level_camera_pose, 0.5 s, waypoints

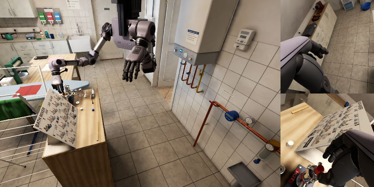R -668 655 976, 4 100 -2, 33 -3 -94, 33, tips 15 23 124, 23 71 125, 5 70 126, -11 40 66, -27 38 59. L -33 301 618, 0 100 0, 51 0 86, 96, tips 15 12 123, 26 -105 124, 5 -106 125, -16 -106 122, -40 -102 103. Base. Camera 831, 1 57 82, 100 -3 0
R333664494504600498533497406033t500500500i500500500m500500500r500500500l500500500 L492575404500600500551500586096t500500500i500500500m500500500r500500500l500500500 B500500500

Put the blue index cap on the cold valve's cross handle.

R333664494503600498533497406033t499500500i500500501 L492575405 B456529565
